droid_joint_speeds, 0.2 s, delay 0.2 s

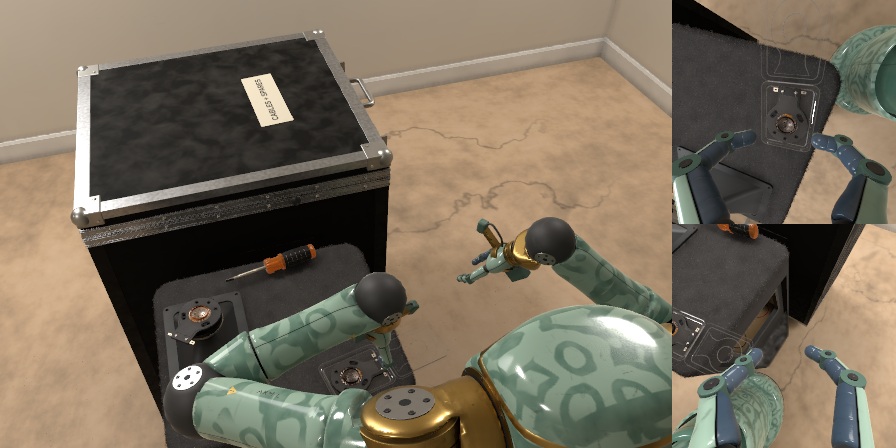R joints 36 33 -31 132 40 -91 110, 398 -71 853, 52 36 -77, 57 -82 0, 33, tips 0 -23 97, 0 22 97. L joints 67 52 -71 140 -121 96 -90, 321 117 824, 25 -4 -97, -95 -17 -24, 38, tips 0 25 84, 0 -24 85. Torso joints 279. Camera -203 299 1617, 70 -17 -70, -27 -96 -3

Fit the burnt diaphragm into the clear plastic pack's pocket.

done
